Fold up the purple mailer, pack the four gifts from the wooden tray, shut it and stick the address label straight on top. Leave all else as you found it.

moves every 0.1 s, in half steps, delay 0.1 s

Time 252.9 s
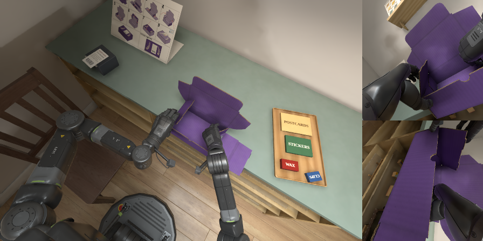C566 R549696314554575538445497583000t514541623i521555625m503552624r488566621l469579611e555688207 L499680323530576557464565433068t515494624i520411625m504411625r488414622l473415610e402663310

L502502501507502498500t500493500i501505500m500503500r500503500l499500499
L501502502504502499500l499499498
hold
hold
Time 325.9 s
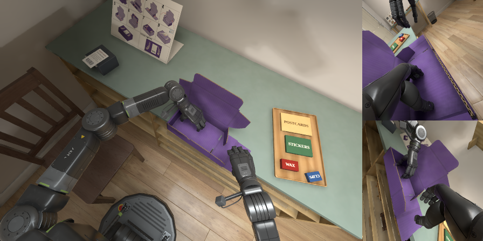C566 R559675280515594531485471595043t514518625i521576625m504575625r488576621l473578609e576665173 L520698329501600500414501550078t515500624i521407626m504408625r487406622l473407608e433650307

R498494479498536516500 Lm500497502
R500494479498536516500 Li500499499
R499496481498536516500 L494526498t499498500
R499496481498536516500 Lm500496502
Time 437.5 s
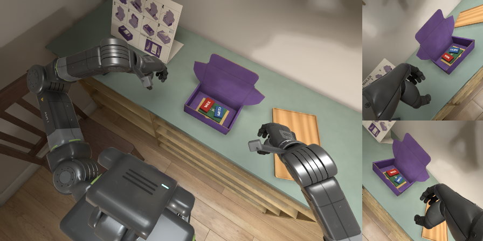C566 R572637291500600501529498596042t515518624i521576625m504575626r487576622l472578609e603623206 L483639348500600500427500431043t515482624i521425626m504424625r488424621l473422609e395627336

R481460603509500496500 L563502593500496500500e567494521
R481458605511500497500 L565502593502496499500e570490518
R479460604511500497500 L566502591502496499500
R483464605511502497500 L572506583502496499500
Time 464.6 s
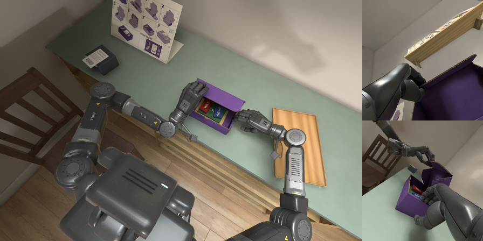C566 R575685325458584533432446550043t515517624i521575625m504576625r488576622l473578610e598666225 L531651349562520576487598485000t516462624i521448626m504448625r487449622l472450609e426661342

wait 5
Rm501491499
Li500509497r501503499l501500500
hold
Rm500490499
hold
hold
hold
L502504499
L504500501495500503500
L506496508492500506500
L514488518487500509500
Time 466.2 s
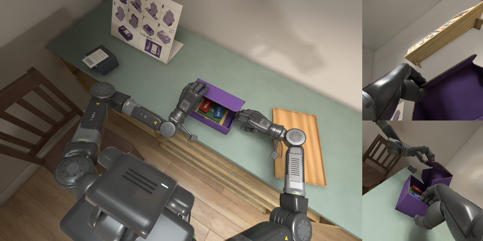C566 R575685325458584533432446550043t515517624i521575625m504576625r488576622l473578610e598666225 L531651349562521576487598484000t516462624i522448626m504448625r488449622l473450609e426660342

L520482526484500512500
L522478531484500514500
L521478529483500516500
L517482521486500513500t506482493i498509496r500502499e509468505
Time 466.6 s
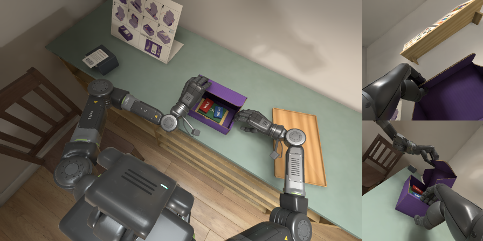C566 R575685325458584533432446550043t515517624i521575625m504576625r488576622l473578610e598665226 L533647353560531574480595476000t516462624i522448626m504449625r488449622l473450609e427656343

L513488514490500507500e510476503
L508496508493500504500
hold
hold
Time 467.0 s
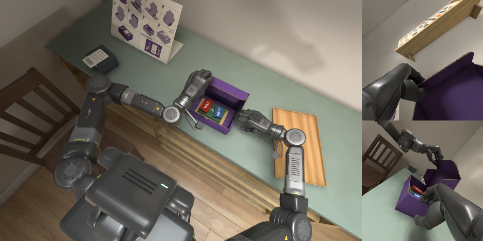C566 R575685325458584533432446550043t515517624i521575625m504576625r488576622l473578610e598666226 L536644356558540571475592469000t516461624i521448626m504449625r487449621l473450609e427651344

Rm499491500
hold
Le505514497
L504504499e506540493
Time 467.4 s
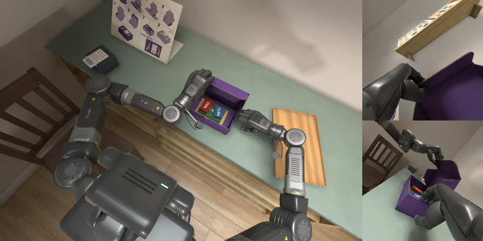C566 R575684325458584533432446550043t515517624i521575625m504575625r488576622l473578610e598665225 L535644356558540571474591469000t516461624i521448626m504449625r487449621l473450609e427651344

Le507560490
Rm501491499 Le508566486
Le511568484
Le512568480
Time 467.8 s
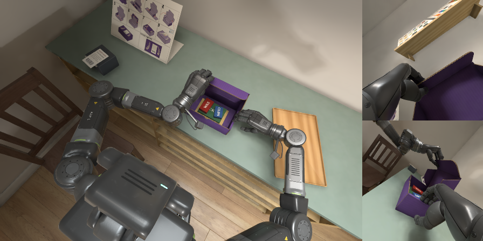C566 R575684325458584533432446550043t515517624i521575625m503576626r488576622l473578610e598665225 L535644356558541571474591469000t516461624i521448626m504449625r487449621l473450609e428660342

Rm500492499 Le511554482
hold
hold
Rm500492499 L504504499499498502500t505483493i499508497m500506497r500501500
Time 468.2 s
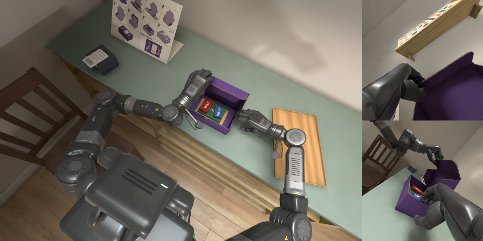C566 R575684325458584533432446550043t515517624i521575625m504575625r488576622l473578610e598665226 L535644356558540571474591469000t516461624i521448626m504449625r487449621l473450609e429670339

L502506499498496501500t502492498i500504499m500503499
L501506496497494503500t500501500i501500500m501500500r500500499
L495502488i500499500m501499500r500499500l500499500
L489496480498496501500t501502500i500499500m500499500r500498500l500498500
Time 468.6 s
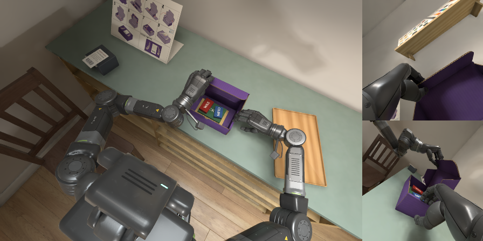C566 R575685325458584533432446550043t515517624i521575625m504576625r488576622l473578610e598665226 L535645356556541572475591468000t516462624i521447626m504448626r487449622l473450609e430670339

L472484467496500501500i499498499m500498499r500498500l500497500
L457476461495504503500t500503500i500497499m500497499r500497500l500496500
L450484478489512503500t499509500i500489499m500489499r500488500l499487500
L453498503482522505500t499514500i500485500m500485500r500483500l499482500e418476504
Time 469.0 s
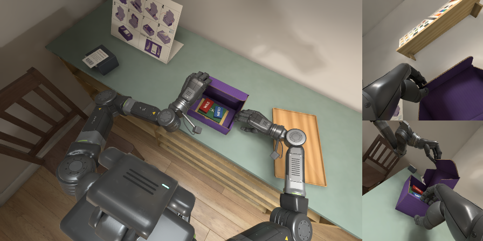C566 R576685325458584533432446550043t515517624i521575625m504576625r488576622l473578610e598665225 L531642350556543571473590466004t516464624i521445625m504445625r487446622l473447609e429670339

L456510525477528506500t499517500i500483500m500482500r500481500l500484501e394470499
L455512533477530506500t500511500r500489500l500488500e388466491
L457516534476530506500t500505500i500494500r500494500l501491500e393466482
R499516498 L459516534476532506500e398460478
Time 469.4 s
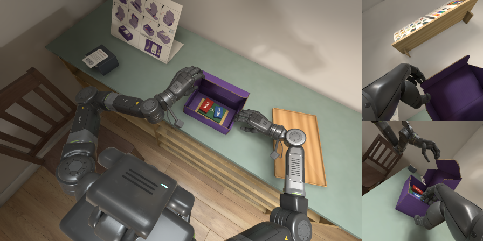C566 R575685325458584533432446550043t515517624i521575625m504576625r488576622l473578610e598666225 L522643352565554554464584460040t515481624i521426625m504426625r487426622l472427610e410664339

R501510498 L461518535476532506500
R501502496494498498500 L461518535476530506500
R505488495492496498500 L465518536473528507500
R508474494492498500500 L472518534472526505500
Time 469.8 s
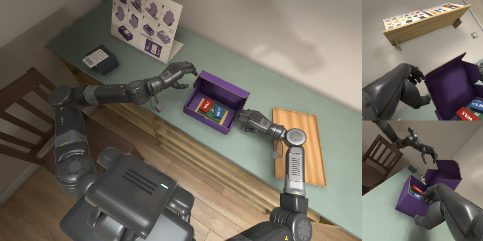C566 R576684325458585532432447550043t515517624i521575625m504576626r488576622l473578610e598665226 L514648358571564529451575455043t515482624i521424625m504424625r487424622l473422609e392656334

R511462489484504504500 L484518529468522503500
R515458483477512506500m500505500 L492522527466518503500
R518460482471516508500m500507500 L499522527465516505500
R518462482470516510500 L500524529467514505500
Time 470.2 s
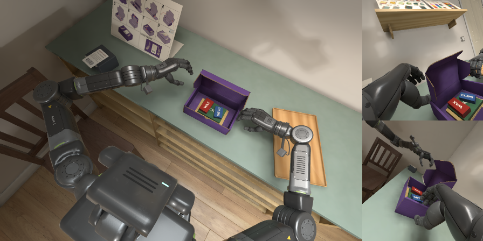C566 R578678323457587525434451557040t515517624i521575625m504569625r488576622l473578610e599661226 L511652364572570503441563449043t515482624i521424625m504424625r487424622l473422609e386647333

R518462482468518510500m500503500e509464496 L503524528467514505500
R518462480468518510500e508462494 L505524526467514505500
R518460482471520513500e507468491 L519514530474512503500
R515464490477524514500 L536498533483508501500
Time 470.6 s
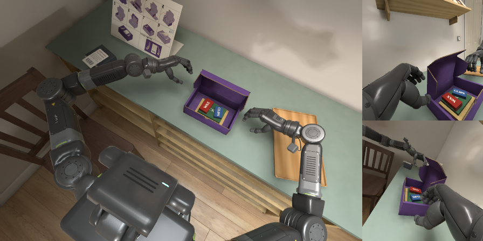C566 R581671319453587511445461574043t515517624i521575625m504575625r488576622l473578610e601654225 L511657369568570480434548442043t515482624i521424625m504424625r487424622l473422609e391647335

R511474499486528515500 L545492531
R506476510498534516500 L540486526
R502480515503536518500 L525490515500500500500
R500482516506536516500
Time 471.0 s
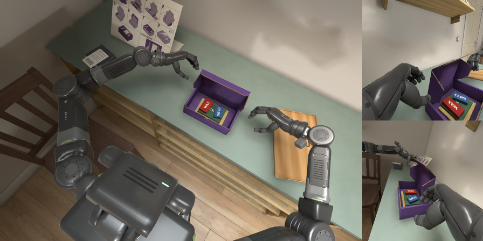C566 R584665319445583512465465587043t515517624i521575625m504575625r488576622l473578610e602651220 L519657376567569472431543441043t515482624i521424625m504424625r487424622l473422609e402649340

R499482518506538516500
R499482518506538516500 L499498498
R498480520506538516500e504496470
R498482522506536516500e505490476
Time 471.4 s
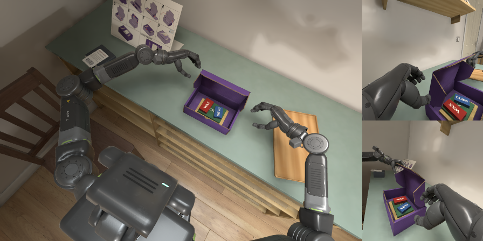C566 R584661324442576529493459591043t515517624i521575625m504575625r488576622l473578610e603653213 L520656377567569472431543441043t515482624i521424625m504424625r487424622l473422609e403649340

R499480533506528514500
R500478550504518509500
R503480557501510504500
R502484551
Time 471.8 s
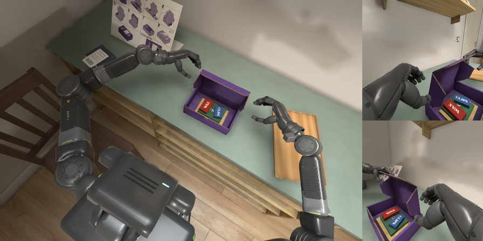C566 R584657331442569544515457589043t515517624i521575625m504575625r488576622l473578610e604651213 L520656376567569472431543441043t515482624i521424625m504424625r487424622l473422609e403649340

R495488534 L504498495
R486492519502500499500 L511498489
R476496512 L522498481
R465500513 L530498475
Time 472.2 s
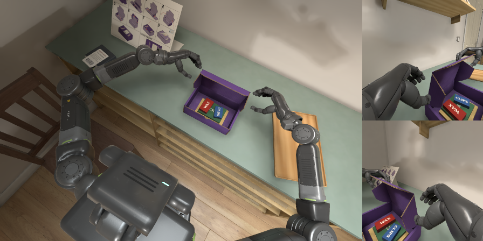C566 R583655340442568545517457588043t515517624i521575625m504575625r488576622l473578610e602650221 L521656376567569472431543441043t515482624i521424625m504424625r487424622l473422609e404649340

R462500516 L532498476
R467500514e498488514 L526498480
R481498507e498490506 L516500488
Rt499501500
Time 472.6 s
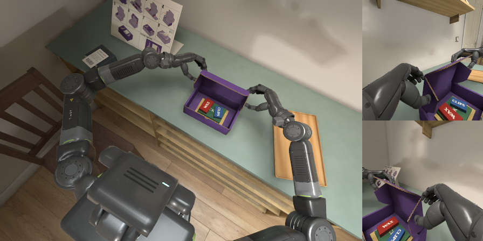C566 R577655343442568545517456588043t515517624i521575625m504575625r488576622l473578610e602649223 L527656372567569472431543441043t515482624i521424625m504424625r487424622l473422609e407648341

Rm500500501
hold
L499498498
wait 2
R497498497
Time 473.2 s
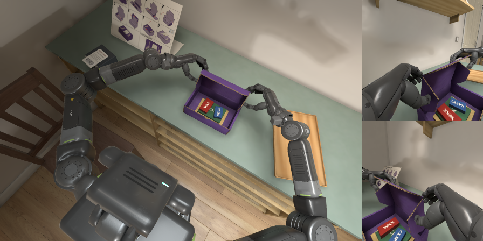C566 R576655343442568545517456588042t514518624i521575625m504576626r488576622l473578610e602648223 L528656371567569472431543441043t515482624i521424625m504424625r487424622l473422609e408647341

hold
Rt501500500
R499498498
Rt501500501 Lt500499501
hold
R499498498
R496500493 L498498493
R493504490t501499500 L494500486
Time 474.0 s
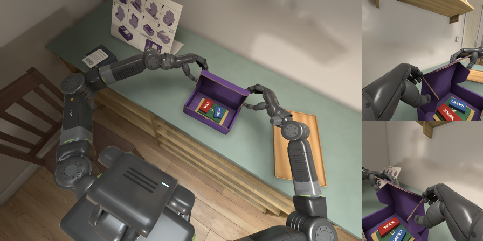C566 R576655343442568545517456588042t515518625i521575625m504576626r488576622l473578610e602648223 L528656371567569472431543441043t515482625i521424625m504424625r487424622l473422609e407647341

R488508482 L489502478500498500500
R484512477501500498500 L487508473t501500499
R483518472501502496500 L485514471502498499500
R483524472501502496500 L485522471504498499500
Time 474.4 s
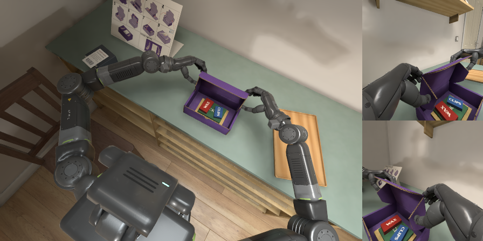C566 R574657340443568545517456588043t515517625i521576625m504576626r488576622l473578610e603649220 L526657368567569473432543441042t514482625i521424625m504424625r487424622l473422609e404646341

R484528475501502496500 L487526473t501501500
R486528477 L486528475504498501500
R485532479503500497500i499498501 L488532478504498501500t500501500
R487534480504500495500 L489532478506500500500e485502494
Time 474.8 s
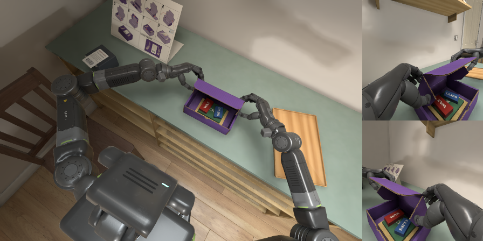C566 R571663335445569547517455588044t515517625i521577625m504576626r488576622l473578610e603650215 L524663363568569475433545441043t515482624i521424625m504424625r487424622l473422609e400647339

R488532482504500495500t500501499 L491532481507500498500e489504495
R491528487504500495500 L492528485507500498500i500501500e490502497
R493524490503500497500i500497499 L494524490504500499500e494506498
R495516495502500499500m500499499 L498514493504500499500
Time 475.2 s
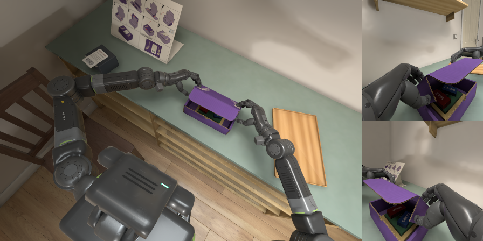C566 R569669332448570549516452586043t515518624i521576626m504576626r488576622l473578610e604652211 L522669360569570479434548443044t515483624i521424625m504424625r487424622l473422609e396647338

Lm500501501
R499504498 L499502496
Rt500500501 Lt500499500
hold
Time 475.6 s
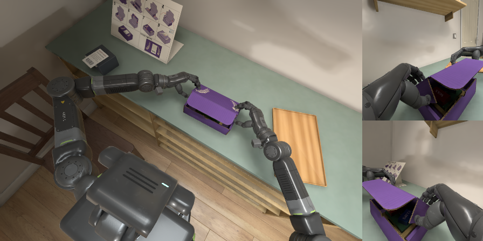C566 R569671331448570550515450585043t515518624i521575625m504576625r488576622l473578610e604653210 L521671359569570480434549444044t515483624i521424625m504424626r487424622l473422609e396648338

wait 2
Rt500501500i500499500
Rm500498501
L501498496t501499500
Ri500500499 Lm500501499
Rm500498500
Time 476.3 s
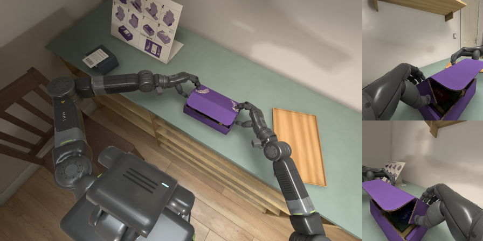C566 R569671331448570550515451586043t515518625i521575625m504576626r488576622l473578610e604653210 L521671359569570480434549444043t515482624i521424625m504424626r487424622l473422609e396648338

L501498498t501499501
Rt501501499i500500501 Lt501500501i500499500m499500500r500499500l500499500
Rm500498499 L498494501t501503500i500497500m499497500r500497500l500497500
L492490508498500501500t501503500
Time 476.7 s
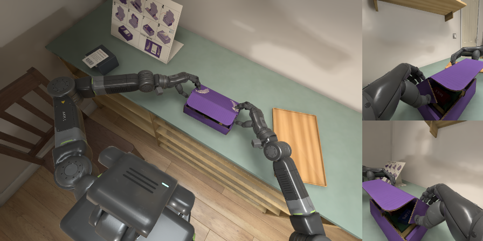C566 R569671331448570550515451586043t515518624i521575625m504576626r488576622l473578610e604653210 L521671359569570480434549444044t515483625i521424625m504424625r487423622l473421609e396648338

L487478517m500497500
L483464522497498503500t500501500m501499500
Rt500500501 L487440523497498503500
L494416521498500501500
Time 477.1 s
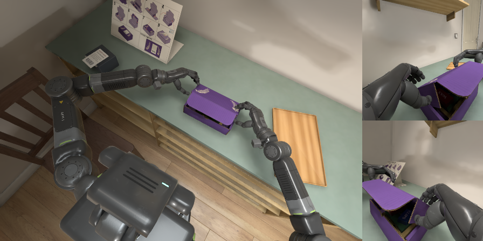C566 R569671331448570550515451586042t515518624i521576626m504576625r488576622l473578610e604653210 L519667363568571479433547442049t516485625i521422625m504421625r487421622l473419609e395647337

L504414507498500506500e513460506
Ri500500499m499498500 L511430491502498515500t499500500
L518454472508494525500
Rt500499500 L523472461510492532500
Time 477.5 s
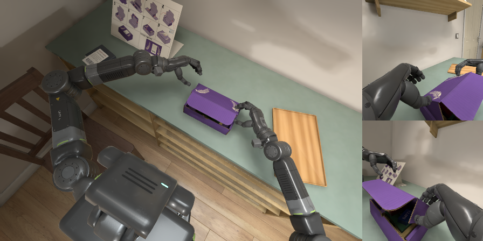C566 R569671331448570550515451586043t515518625i521576625m504576625r488576622l473578610e603653210 L520652364563575480431542442049t515485625i521422625m504421625r487421622l473419609e397639338

Ri500500501 L525482455511490536500
L528486454511488536500
Rt500500499 L526486453513490537500
L526486453513490537500e568436502
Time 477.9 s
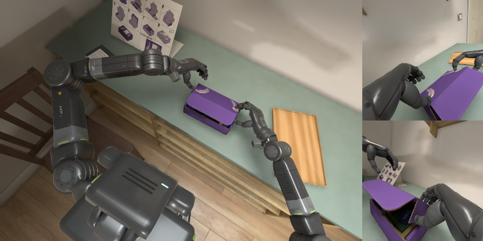C566 R569671331448570550515450586044t515517625i521576626m503576625r488576622l473578610e603653210 L525649355544589489426529439049t515485625i521422625m504421625r487421622l473419609e406628340

Rm501498500 L528484454511490536500e576434496
L528486454511490536500e582432490
L530488452511492536500e589438486
Rm500497499 L532494453509492534500
